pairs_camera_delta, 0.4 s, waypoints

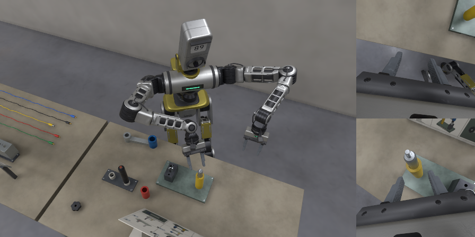R 94 235 1343, 20 95 26, -96 24 -16, 57. L 372 163 1377, -12 83 55, -92 -30 25, 62. Base. Camera 1367, -2 -61 -79

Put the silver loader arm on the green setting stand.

R: position x=-32 y=-43 z=+45 rotation rx=+0.0 ry=-21.2 rz=-26.8 grip=+3 | L: position x=+0 y=+0 z=+0 rotation rx=+0.0 ry=+0.0 rz=-0.1 | base forward=+0 left=+0 turn_left=+0.0
